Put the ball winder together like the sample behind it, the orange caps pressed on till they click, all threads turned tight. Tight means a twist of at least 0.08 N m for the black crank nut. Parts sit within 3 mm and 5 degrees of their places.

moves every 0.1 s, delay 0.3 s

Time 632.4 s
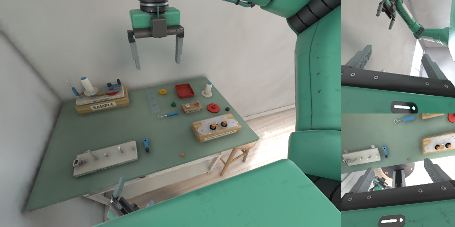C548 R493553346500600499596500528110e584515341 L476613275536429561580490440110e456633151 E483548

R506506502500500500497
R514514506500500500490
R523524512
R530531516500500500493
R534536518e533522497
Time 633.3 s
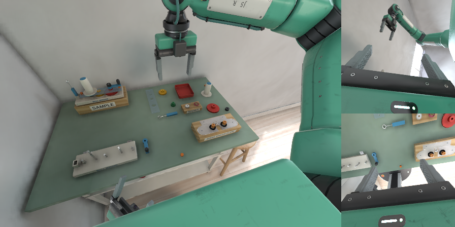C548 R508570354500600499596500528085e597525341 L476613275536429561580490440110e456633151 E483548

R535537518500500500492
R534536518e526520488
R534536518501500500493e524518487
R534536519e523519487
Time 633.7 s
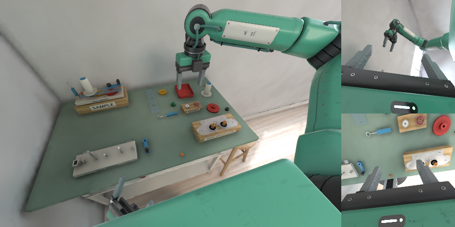C548 R521584361500600499596500529078e611537338 L476613275536429561580490440110e456633151 E483548

R534537519501500500493e521518487
R533537518
R534536518500500499492
R533535518
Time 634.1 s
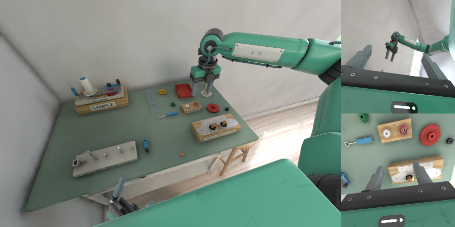C548 R539603371500600499596501529056e622546332 L476613275536429561580490440110e456633151 E483548

R532534518501500500497
R526527514
R518519509
R510511505
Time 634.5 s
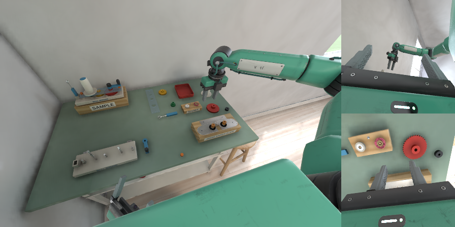C548 R554620379500600499596500529045e629553327 L476613275536429561580490440110e456633151 E483548

R506506503
hold
hold
hold
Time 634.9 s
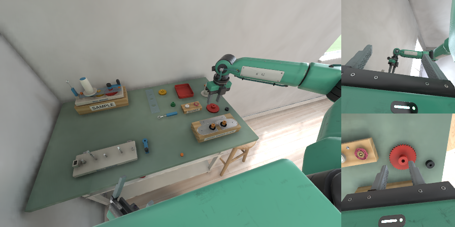C548 R561628383500600500596500529045e632557325 L476613275536429561580490440110e455633151 E483548

hold
hold
R499498499
R498497498
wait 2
R500499499
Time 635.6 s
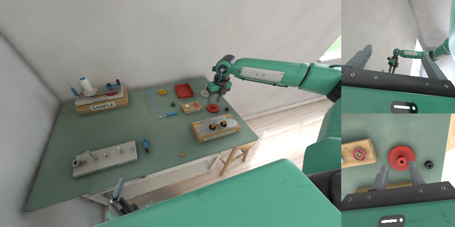C548 R562629383500600500596500529045e632558325 L476613275536429561580490440110e455633151 E483548

R500500499
R504507500500499500500
R508514501
R507518501
R503517500e500502500
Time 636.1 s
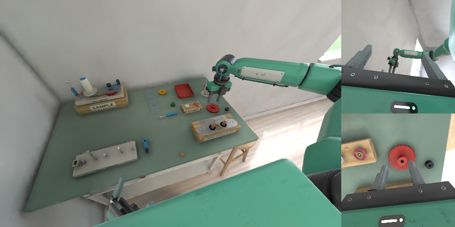C548 R562629383500600500596500529045e632557325 L476613275536429561580490440110e455633151 E483548

R500512499
R499507499
hold
hold
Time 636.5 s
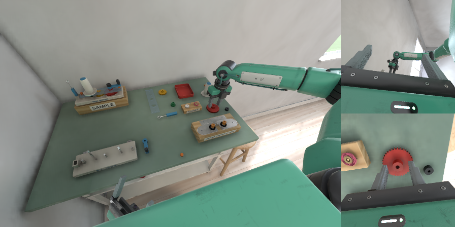C548 R564636384500600500595500530045e632559324 L476613275536429561580490440110e455633151 E483548

R499499499500500500460
R499499499500500500460
R499499499500500500460
R500498499500500500477
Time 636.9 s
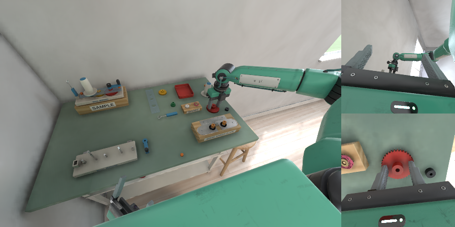C548 R565639384500600500595500530045e632560324 L476613275536429561580490440110e455633151 E483548

hold
hold
R499499499
hold
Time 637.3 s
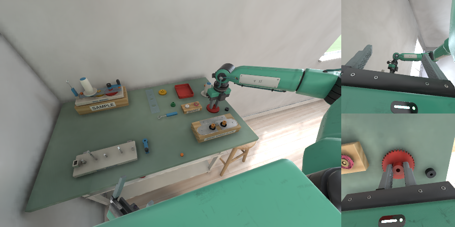C548 R564639384500600500595500530023e632560325 L476613275536429561580490440110e455633151 E483548

hold
R499484499
R498470498
R494461495
R488459491
R476464484e494487505
R466473478e489488510
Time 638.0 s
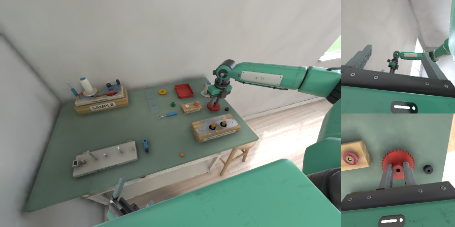C548 R564632384500600500595500530023e633558324 L476613275536429561580490440110e455633151 E483548

R458483473e485492514
R454492471500500500500e481492517
R453497470
R453497470
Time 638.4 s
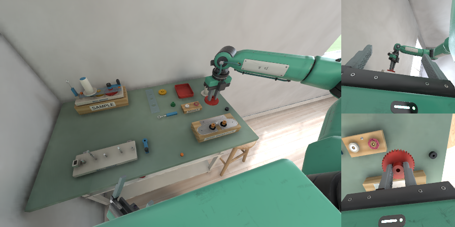C548 R554617378500600500595500530023e631553326 L476613275536429561580490440110e455633151 E483548

R453497470
R453497470
R453497470e463494522
R453497470e460492521
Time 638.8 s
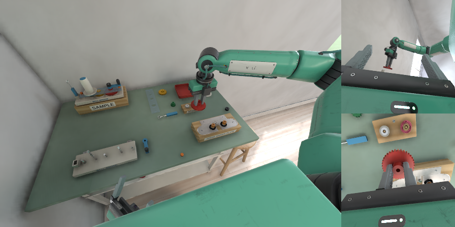C548 R534615365500600500595500530023e621550334 L476613275536429561580490440110e456633151 E483548

R453497471e457493520
R453497471e455496519
R453497470e452494516
R453498470
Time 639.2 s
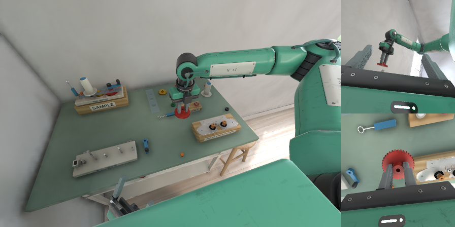C548 R513614353500600500595500530023e605548344 L476613275536429561580490440110e456633151 E483548

R453497470
R453497471
R454498471
R454497471
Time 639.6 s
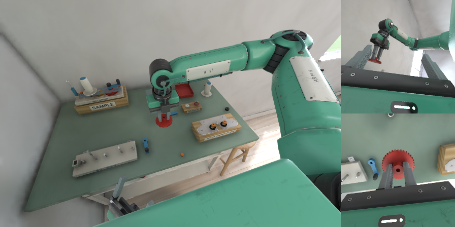C548 R492613340500600500595500530023e583545351 L476613275536429561580490440110e456633151 E483548

R454497470e445495498
R454498470
R455500471
R458503474
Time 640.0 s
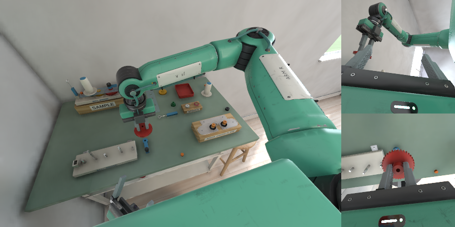C548 R472612327500600500595500530023e559544354 L476613275536429561580490440110e456633151 E483548

R472510483
R488516492
R498512497
hold
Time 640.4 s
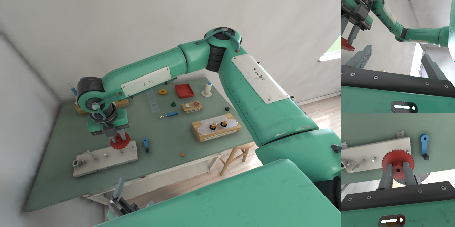C548 R452613315500600500595500530023e536544351 L476613275536429561580490440110e456633151 E483548

hold
hold
hold
hold
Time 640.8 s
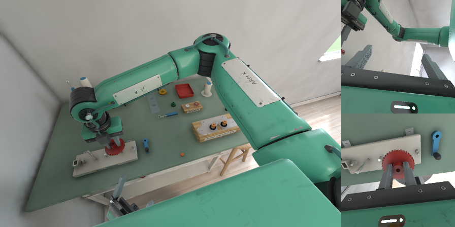C548 R448618313500600500595500530023e532547350 L476613275536429561580490440110e456633151 E483548

R502499500
R502500500
R502500500
hold
hold
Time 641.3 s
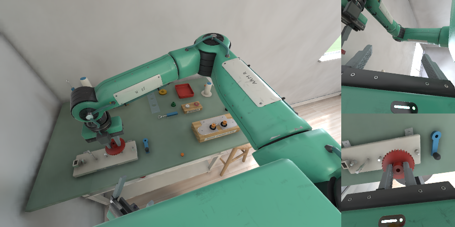C548 R448618313500600500595500530023e532547350 L476613275536429561580490440110e456633151 E483548

hold
R503499501
R505499502
R504499502
hold
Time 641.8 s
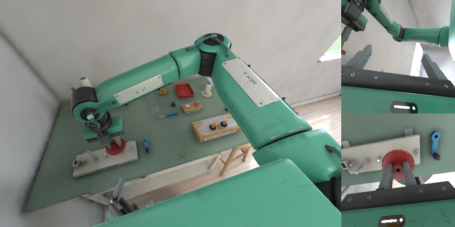C548 R449618313500600500595500530023e533547350 L476613275536429561580490440110e456633151 E483548

hold
hold
hold
R500501499
R500504499
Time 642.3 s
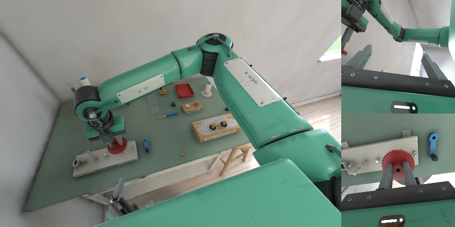C548 R450618314500600500595500530023e534547351 L476613275536429561580490440110e456633151 E483548

R501505500
R501504500
R501504499
R500504499
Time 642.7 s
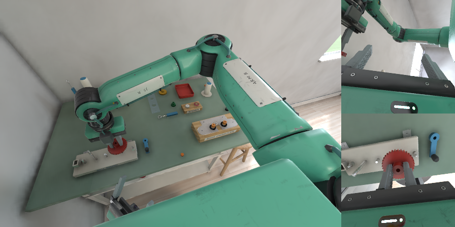C548 R450619314500600500595500530023e534548351 L476613275536429561580490440110e456633151 E483548

R500505499
R501505499
R501504499
R501504499
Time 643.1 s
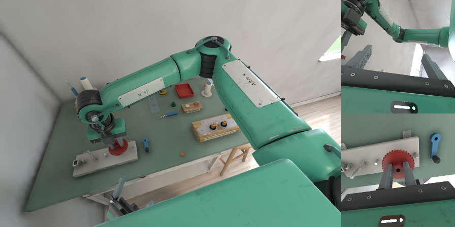C548 R450621314500600500595500530023e534549351 L476613275536429561580490440110e456633151 E483548

R501504499
R500504499
R500504499
R501505499
